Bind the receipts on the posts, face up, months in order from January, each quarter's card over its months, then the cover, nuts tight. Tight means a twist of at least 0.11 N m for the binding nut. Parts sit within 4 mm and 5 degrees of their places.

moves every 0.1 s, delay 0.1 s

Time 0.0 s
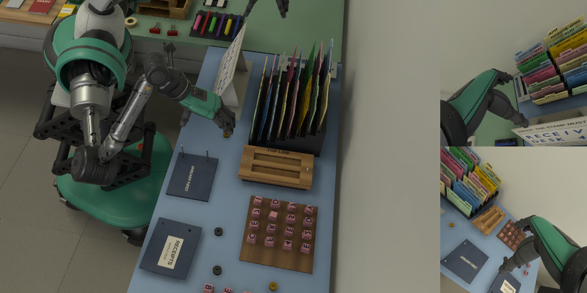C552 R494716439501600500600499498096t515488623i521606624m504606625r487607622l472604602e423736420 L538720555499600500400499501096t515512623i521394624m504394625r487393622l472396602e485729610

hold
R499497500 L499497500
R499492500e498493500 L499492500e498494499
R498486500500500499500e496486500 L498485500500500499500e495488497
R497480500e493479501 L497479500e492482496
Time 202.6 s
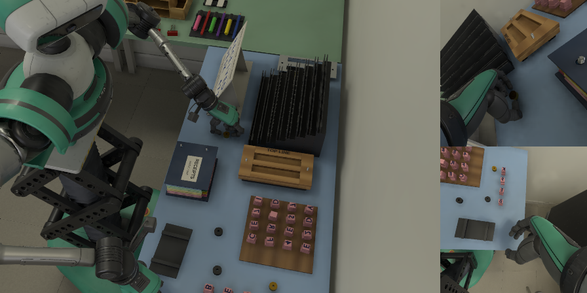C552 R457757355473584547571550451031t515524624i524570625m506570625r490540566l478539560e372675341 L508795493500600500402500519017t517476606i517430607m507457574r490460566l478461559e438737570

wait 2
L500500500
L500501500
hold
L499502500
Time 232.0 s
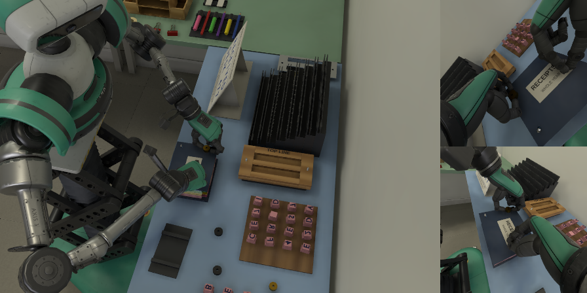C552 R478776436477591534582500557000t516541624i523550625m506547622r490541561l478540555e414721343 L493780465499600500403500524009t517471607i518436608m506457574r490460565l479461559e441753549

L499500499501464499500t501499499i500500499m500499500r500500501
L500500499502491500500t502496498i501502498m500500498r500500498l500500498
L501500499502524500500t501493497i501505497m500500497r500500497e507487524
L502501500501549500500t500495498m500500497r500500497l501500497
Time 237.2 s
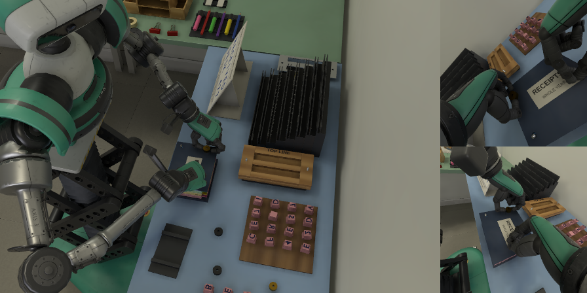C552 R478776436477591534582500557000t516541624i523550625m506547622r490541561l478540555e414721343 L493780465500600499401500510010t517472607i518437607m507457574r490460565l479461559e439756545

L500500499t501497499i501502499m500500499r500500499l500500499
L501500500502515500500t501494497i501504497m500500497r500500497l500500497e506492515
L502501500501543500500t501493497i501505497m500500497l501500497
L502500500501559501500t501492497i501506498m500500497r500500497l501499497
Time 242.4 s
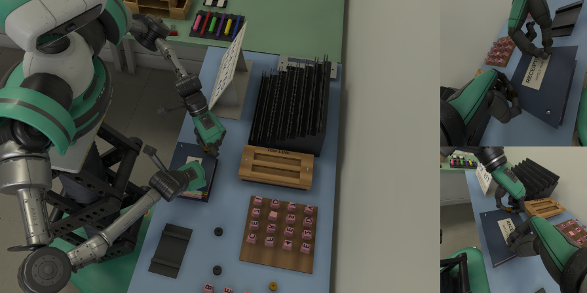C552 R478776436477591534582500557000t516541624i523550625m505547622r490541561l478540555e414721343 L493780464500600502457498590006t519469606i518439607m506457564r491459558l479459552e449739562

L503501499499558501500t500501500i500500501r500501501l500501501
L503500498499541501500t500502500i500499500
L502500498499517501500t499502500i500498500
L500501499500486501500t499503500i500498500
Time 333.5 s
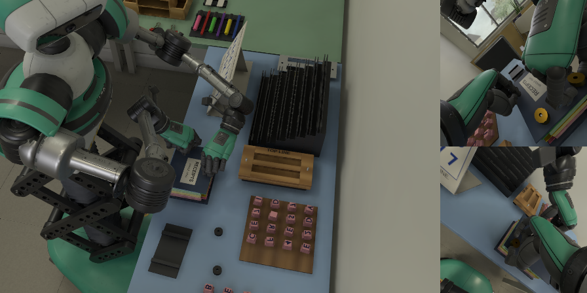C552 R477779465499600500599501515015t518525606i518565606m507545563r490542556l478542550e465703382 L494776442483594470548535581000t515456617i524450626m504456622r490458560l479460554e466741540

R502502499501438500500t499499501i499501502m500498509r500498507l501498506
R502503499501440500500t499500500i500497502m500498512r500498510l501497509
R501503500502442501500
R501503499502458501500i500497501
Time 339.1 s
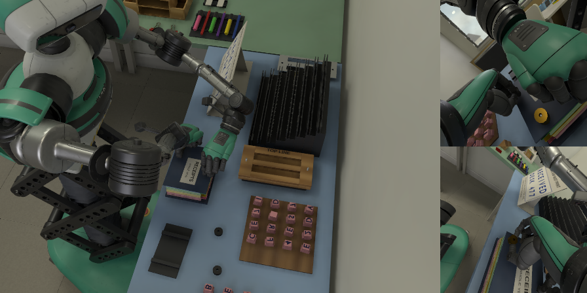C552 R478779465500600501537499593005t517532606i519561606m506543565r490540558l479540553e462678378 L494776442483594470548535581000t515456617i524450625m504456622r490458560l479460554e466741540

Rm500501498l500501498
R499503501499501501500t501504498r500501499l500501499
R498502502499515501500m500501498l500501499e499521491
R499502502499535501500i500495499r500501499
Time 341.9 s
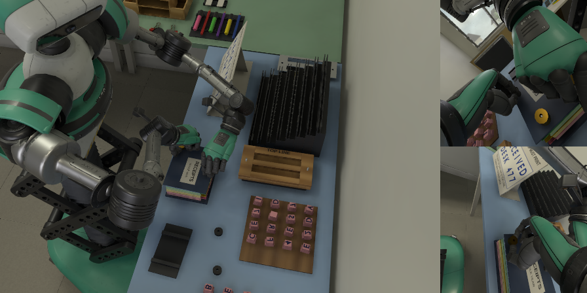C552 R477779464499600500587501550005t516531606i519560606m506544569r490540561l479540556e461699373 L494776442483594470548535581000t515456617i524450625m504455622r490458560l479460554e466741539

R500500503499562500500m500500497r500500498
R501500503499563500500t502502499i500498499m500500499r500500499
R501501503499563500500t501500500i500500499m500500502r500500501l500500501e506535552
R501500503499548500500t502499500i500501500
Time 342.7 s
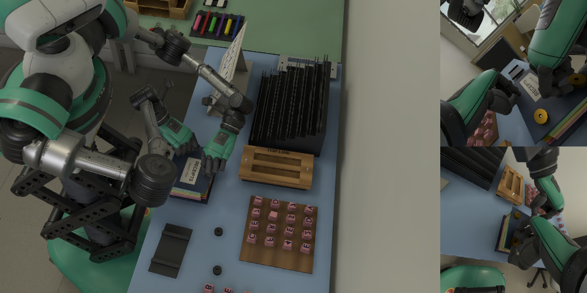C552 R476779465499600500595501470011t515528606i518563606m506544569r491540561l479540555e465711391 L494776442483594470548535581000t514455618i524450626m503454623r490458560l479460554e466741539

R503501500501440499500t502498500
R502501499501439500500t500499499
R502501499501438500500t500499500i499501501m500500503r500500503l500500502
R502502499501439500500i500497502m500500506r499500505l500499504
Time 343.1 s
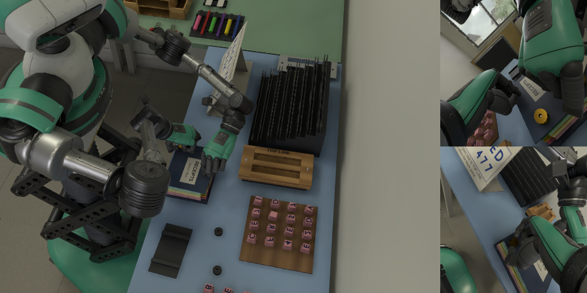C552 R477779465500600499585501552014t517525605i518564606m506543569r491540562l479540556e463695376 L494776442483594470548535581000t514456618i524450626m503454623r490458560l479460554e466741539

R500502500501441501500i500497502
R500502500501454501500t500501500i499501501r500500502
R501502500501476501500t500505499i500499500m500500499r500500499
R499502500501502501500t501508499i501497499m500500497r500500497l501501498
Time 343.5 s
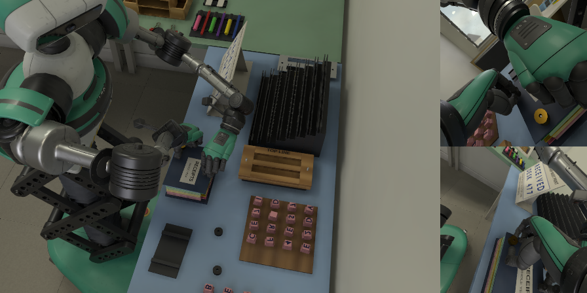C552 R478779466501600499538500592011t517527606i518562606m507543574r490540565l478539559e462678378 L494776442483594470548535581000t514456618i524450626m503454623r490458560l479460554e466741539

R499501500500528501500t501507498i501495499m500500497e496538481 Lm499494504
R499501499500546501500m500500497r500500497l501501497
R499501500500556501500t501507498i500495499m500500497r500500497
R499501501499561500500t502507498i500495499m500500497l500500498e508547522 Lt496503501
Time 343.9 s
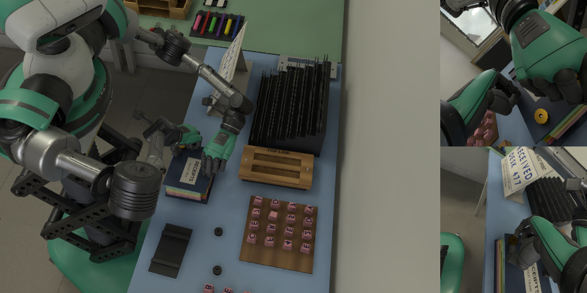C552 R478779465499600500580501559006t516531605i519560606m507544570r490540562l479540556e461695373 L494776442483594470548535581000t514456618i524450625m504454623r490458560l479460554e466741540

R499500502499563500500m500500497r500500497l500500498
R500500503499563500500t502504498i500496499r500500498
R500501503499563500500t501501499i500499499m500500501r500500501l500500501
R501501503498557500500t501499499i500501499m500500502e504531548
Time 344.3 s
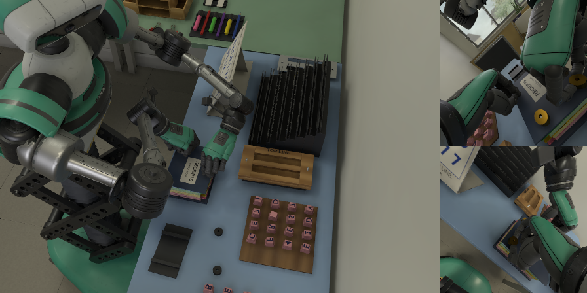C552 R476779464499600501597501476005t514532606i518560606m507543567r490540560l479540554e465711388 L494776442483594470548535581000t514456618i524450625m504454623r490458560l479460554e466741539

R502500503498536500500t502498500i500501500
R503500502499509500500t502497500i500502500
R504501501500477500500t502497501i500502500
R504501501500453499500t502497500i499502499 Lm498494504
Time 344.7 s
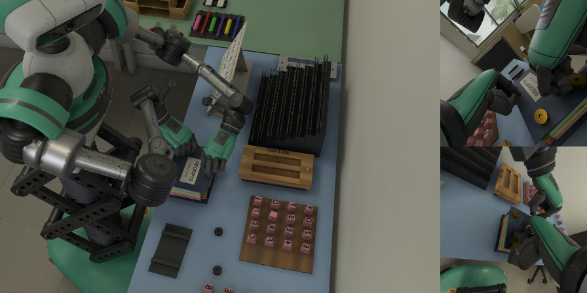C552 R476779465499600500592501460010t514528606i518562606m507544569r490540561l478540556e465713393 L494776442483594470548535581000t514456618i524450626m504454623r490458560l479460554e466741539

R503501500500441499500t502498500
R502501499501439500500i500501500
R502501499501439500500
R502501499501439500500t501499501i500499502m500500505r500500505l501499504
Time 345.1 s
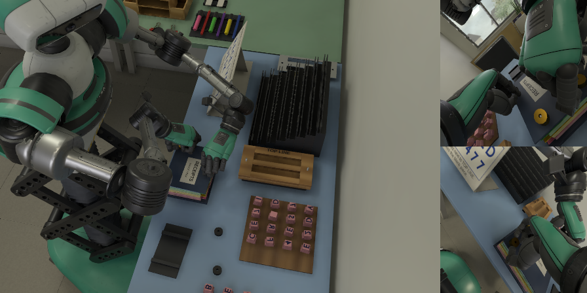C552 R477779465500600499591501542013t516526606i518564605m507544569r490540561l478540556e463697378 L494776442483594470548535581000t514456618i524450626m503454623r490458560l479460554e466741539

R501502500501440501500i500498502
R501502500502445501500i500498502
R501502500502464501500t500504500i500500501
R501501499501485501500t500507498i500498499m500500497r500500497l500500498e501485508
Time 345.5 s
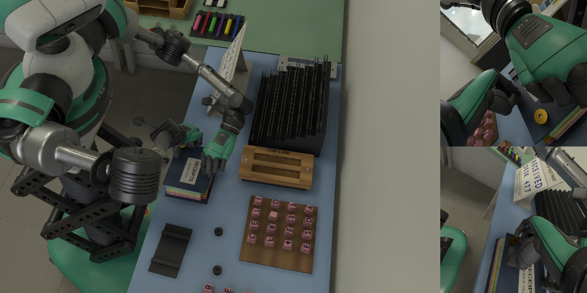C552 R478779466500600500540500592011t518526606i518562606m507543574r490540566l479539560e462678378 L494776442483594470548535581000t514456618i524450626m503454623r490458560l479460554e466741539

Rt500509497i501495498
Rm500500497r500500497l501500497
Rt501506498i501494498m500500497r500500497l501501497
R500502501500503500500m500500497r500500497e501503500
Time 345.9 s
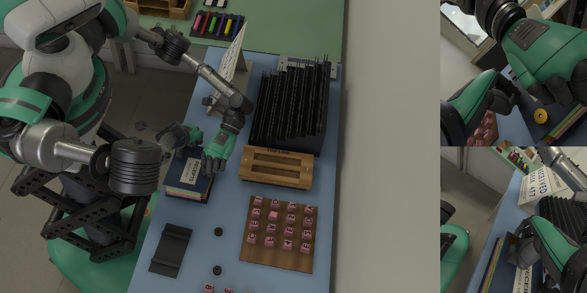C552 R478779465500600500537500593006t517531605i518562606m507544570r490540562l479539556e462678378 L494776442483594470548535581000t514456618i524450625m503454623r490458560l479460554e465740539

R498502501500520500500t501506498i501493498m500500497r500500497l500500498e498526487
R498501500499540500500i501494499m500500497r500500497l500500498
R499500500500555500500m500500497l500500498
R499501501499560500500m500500497r500501498l500501498e507547515
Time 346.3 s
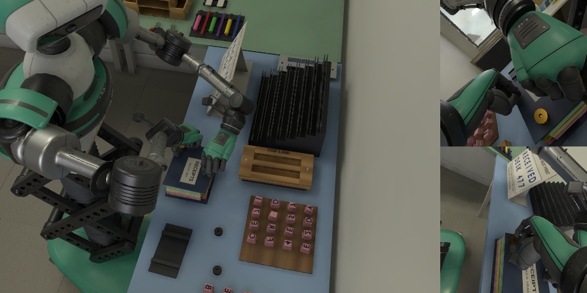C552 R478779465499600500575501566005t516532606i518560606m507544566r490540559l479540553e461693373 L494776442483594470548535581000t514456618i524451625m503454623r490458560l479460554e466741540

R499501502499562500500e514536536
R499501503499562500500t502504498i500496499m500501498
R500500503499563500500t501502499i500498499m500501500
R501501502498562500500t501500500i501500500m500500501r500499501l500499501e506532551
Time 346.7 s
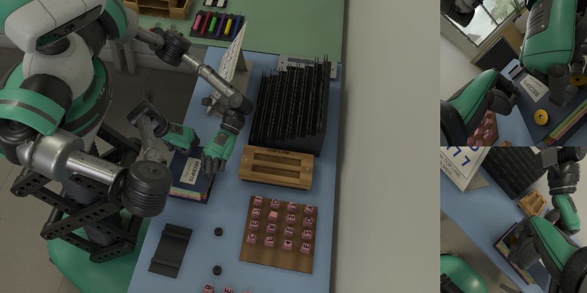C552 R476779464499600501599501485005t515532606i518560607m507544563r490541557l479540552e465708387 L494776442483594470548535581000t514456618i524451625m503454623r490458560l479460554e466741539

R501501502498545500500t501499500i500501500e505516540
R502500502499521500500t502498500i500502500
R504501502500489500500t502497500i499502500 Lm499494504
R504501501500461500500t502496500i499503500
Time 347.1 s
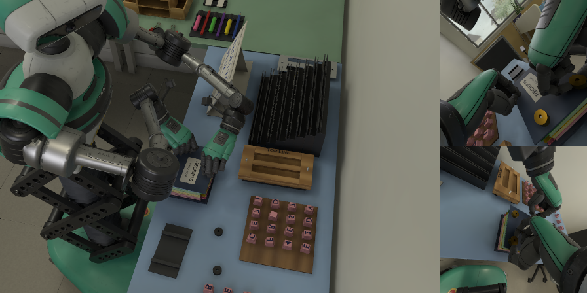C552 R476779465500600501589501455009t514530606i518563606m507544565r491540558l478539553e467710395 L494776442483594470548535580000t514456618i524450625m503453623r490458560l479460554e466741539

R504501500500444499500t503496500i500503500
R503501500500439500500i500503500
R502501500501439500500e487469456
R501501500501439500500t500498501i499502502m500499506r500500504l500500504
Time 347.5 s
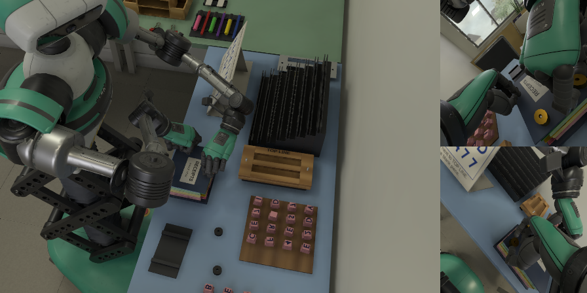C552 R477779466499600499594501534014t517526606i518566606m507544565r491540558l478539553e465695380 L494776442483594470548535581000t514456618i524450625m503453623r490458560l479460554e466741540

R501501500502439500500t500499501i500498502m499500510r499501508l501500507
R500502500501440501500i500497502
R501502499501455501500i500497501
R502501499501478501500t500502500i500500501m500500501
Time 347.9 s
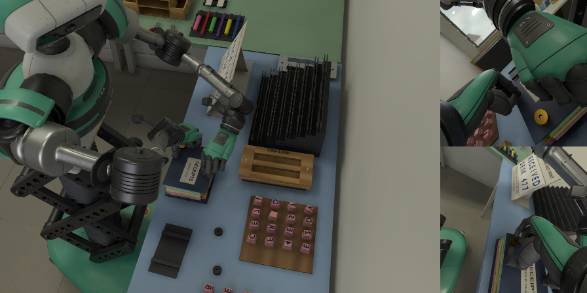C552 R478779466500600499542501591014t517525607i518563607m506544574r490541566l479539560e463678379 L494776442483594470548535581000t514456618i524451625m503453623r490458560l479460554e466741540

R500502500501506501500t500505498i500498499m500500498r500500498l500500498e497519486
R499502500500529500500t501508497i501495498m500500497r500500497
R500501498500544500500t501508497i501494498m500500497l501500497e495556480
R500500499500553500500t501507498i501495499m500500497r500500497l501500497
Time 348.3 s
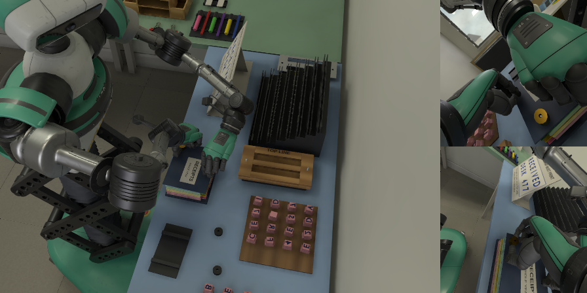C552 R477779465499600500566501575008t517530605i518562606m506543571r490540564l479539558e461690373 L494776442483594470548535581000t513457618i524451625m503453623r490458560l479460554e466741539

R500500500499559500500i501494499m500500497r500500497e510537522
R500500500499562500500t501506498m500500497r500500497l500500498
R500501500499562500500t501504498i501496499
R501501501499563500500t500501499i500499499m500500501r500500501l501500500
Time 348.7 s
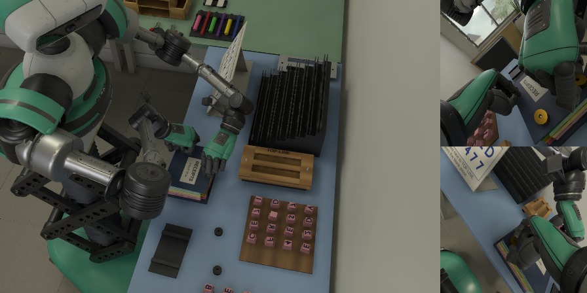C552 R476779465499600501600501500007t517531606i519561607m506543568r490540560l479540555e465706384 L494776442483594470548535581000t513457618i524451625m503453623r490458560l479460554e466741539

R501501501498559501500t500499499i500501499m500500502l500500501e506527549
R501501501498538500500t500498500
R502500500499512500500t501497500i500502500
R503500500500480500500i499502500
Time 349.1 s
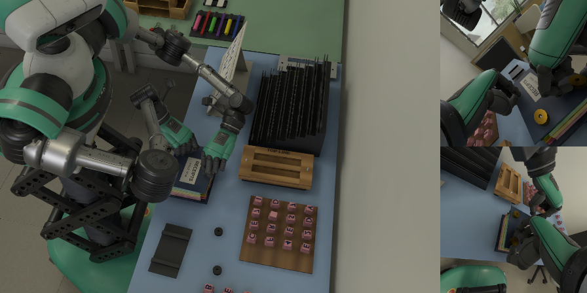C552 R476779465500600500586500450010t516529605i519563606m506543570r490540562l479540556e466713396 L494776442483594470548535580000t513457618i524451625m503452624r490458560l479460554e466741539

R503501499500455500500
R502501499500442499500t501499500i500501500
R501501499501439500500
R501501500501438500500e487467456
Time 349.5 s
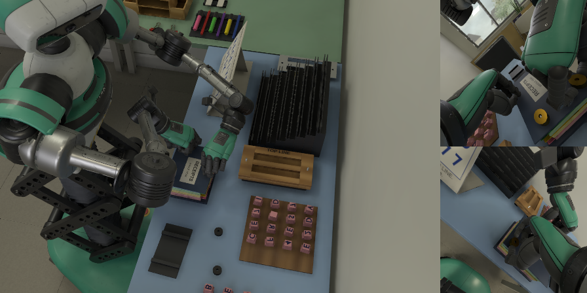C552 R477779465500600499598500519012t518527605i518564606m506543570r490540562l479540556e465699383 L494776442483594470548535581000t513457618i524451625m503453623r490458560l479460554e466741540

R501501500501438500500t499499501i499500502m500500505r500500504l500500504
R501501500502439501500i499498502
R501502500502443501500
R501501500502462501500t500502500i500501501
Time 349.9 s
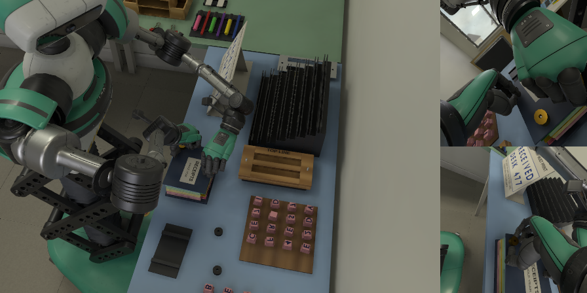C552 R478779466500600499550501587012t517526606i518563606m506543574r490540566l478539560e462682376 L494776442483594470548535581000t513457618i524451625m503453623r490458560l479460554e466741540

R501501500501486501500t500505499i500499500m500500498r500500499l501500498e501487507
R499502500500513501500t501508498i501496499m500500497r500500497
R499501499500534501500t501508498i501494499m500500497l501500497
R500501498500548500500t501507498m500500497r500500497e496554486
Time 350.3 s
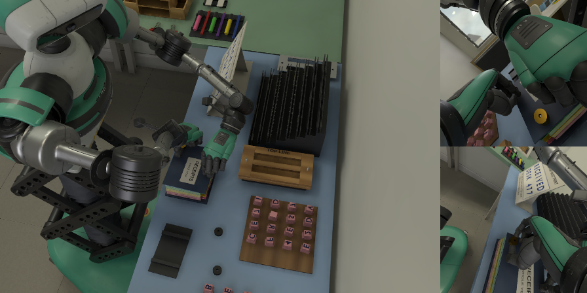C552 R477779466499600500557500582008t517530606i519562606m506543571r490540563l479540557e461687373 L494776442483594470548535581000t513457618i524451625m503453623r490458560l479460554e466741539

R500501499499556500500i500494499m500500497r500500497l501500498e505543511
R500501500499560500500t501507497m500500497r500500497l500500498
R500501500499562500500i501493498m500500497r500500497l500500498
R500501500499563500500t501504498i501496499m500500499r500500499
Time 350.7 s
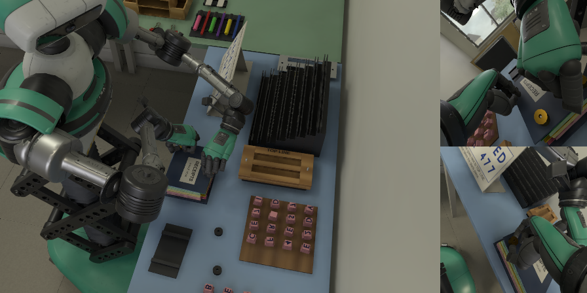C552 R477779465499600501599500516007t517531606i518561607m506543568r490540560l479540555e464704380 L494776442483594470548535581000t513457618i524451625m503453623r490458560l479460554e466741539

R500501501499563501500t500501500i500500499m500500501r500500501l500500501e507535551
R500501501498554501500t501499500i500501500m500500502
R501500501498531500500t501498500i500502500
R502501500499502500500t501497500i499502500
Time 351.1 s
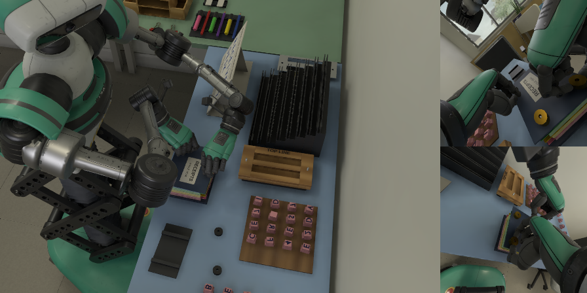C552 R476779465500600500586500449008t515530606i518563607m506543569r490540561l479540556e465715396 L494776442483594470548535581000t513457618i524451625m503452624r490458560l479460554e466741539

R503501500500471500500t501497500i499503500
R503501500500450500500t501497500
R502501499501440500500
R501501499501438500500
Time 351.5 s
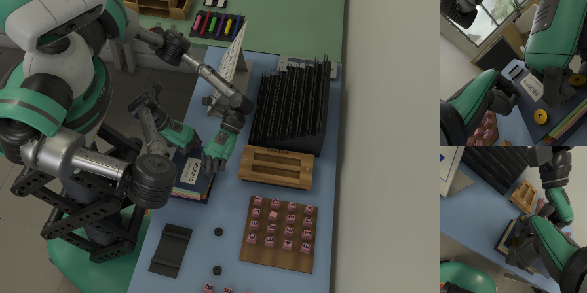C552 R477779465499600499600501505013t517526606i518565606m506543569r490540561l479540556e465703385 L494776442483594470548535581000t513457618i524451625m503452624r490458560l479460554e466741539

R501501499501438500500
R501501500501439500500i500497502m500500505r500500505l500499504
R500502500502441501500e495453493
R500502500502448501500i500497501
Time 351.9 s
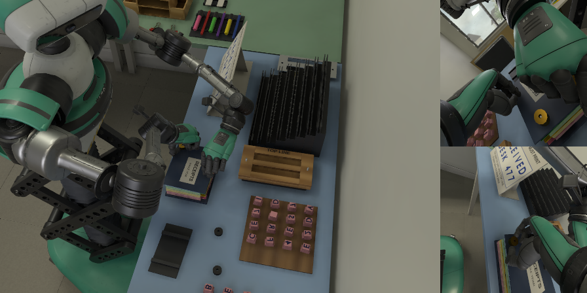C552 R478779466500600499561501579012t517526606i518563607m506543573r490540565l478539559e462686375 L494776442483594470548535581000t513457618i524451625m503453623r490458560l479460554e466741540

R501502500501469501500t501503500i500500501
R500502500501488501500t501506499i501497499m500500498r500501498l501501498e501488507
Rt501508498i501495498m500500497r500500497
R499502499m500500497r500500497l501501497
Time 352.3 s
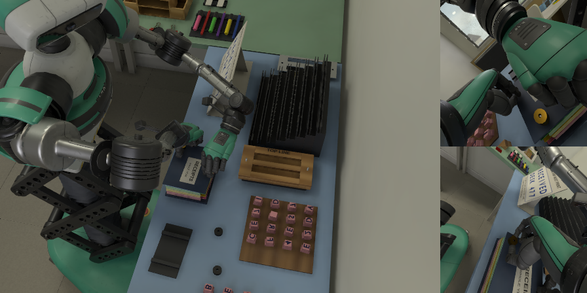C552 R478779466500600500537500593008t517530606i518562607m506543572r490540564l479539558e462677379 L494776443483594470548535580000t513457618i524451625m503452624r490458560l479460554e465740539

Rt501506498i501493498m500500497r500500497 Lm499496503
R499502500499505501500m500500497r500500497l500500498 L499508500
R499502500499523501500t501506498m500500497r500500497l500500498e496534482
R499502500499542500500m500500497r500500497l500500498 L499507500
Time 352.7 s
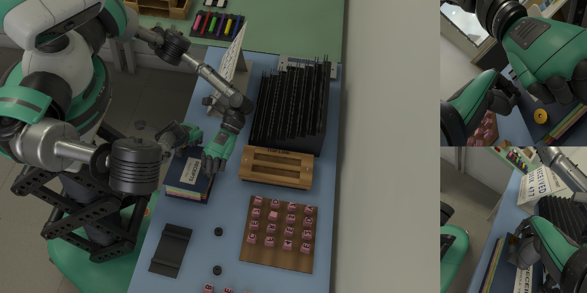C552 R478779466500600500548500588007t517531606i518561606m506543568r490540560l479540555e462682376 L494776442483594469548535580000t513458618i524451625m503452624r490458560l479460554e465740539

R499501499499555500500m500500497l500501498e498558493
R499501500499561500500t502507497m500500497r500501497l500501498
R499501501499563500500
R499501501499563500500t502506497i501494498m500501498l500500499
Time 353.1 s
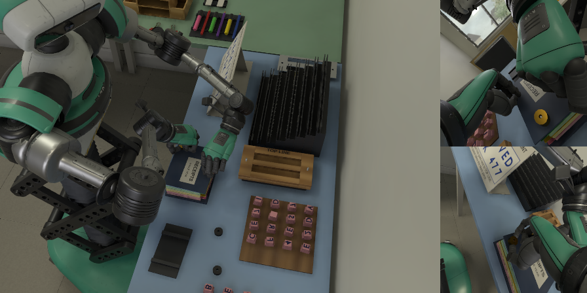C552 R477779465499600500597501526006t516531606i518561607m506543564r491541557l479541552e462703378 L494776442483594470548535581000t513458618i524452625m503453623r490458560l479460554e465740539

R500501502499562500500t501502499i500498499m500501500r500500501
R500501502499561500500t501500500i500501500m500500501r500499501l500500501e504533550
R501500502499543500500t501498500
Rt501497500i500502500
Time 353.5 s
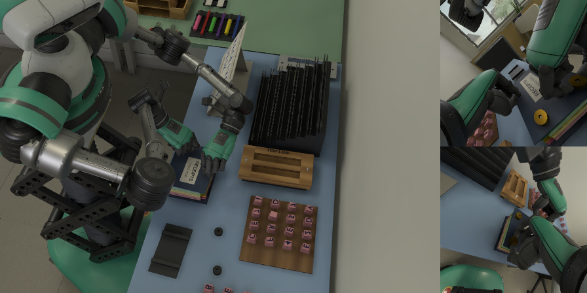C552 R476779465500600501587500451008t515530607i518563607m506544565r491540558l478541553e464715395 L494776442483594470548535581000t513458618i524451625m503453624r490458560l479460554e465740539

R503501500499486500500t502497501i500502500
R503501500500458500500t501497500i499503500 L499508500m499495503
R502501499500443500500t501497500i500502500
R501501499500439500500i500501500
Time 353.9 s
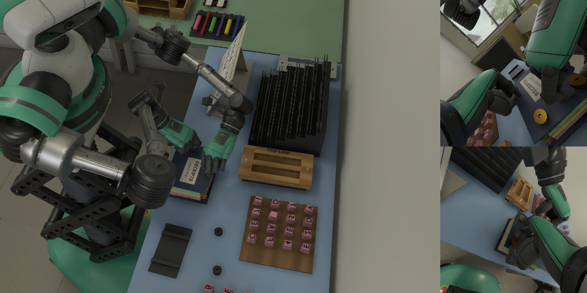C552 R477779466500600500600500494013t517526606i518565607m506544565r491540558l478541553e465706387 L494776442483594469548535580000t513458618i524451625m503452624r490458560l479460554e465740539

R501501500501438500500
R501501500501438500500i499500501m500500508r500500507l501498506
R500502500501440501500i500497501m500500510r499500508
R500502500501443501500
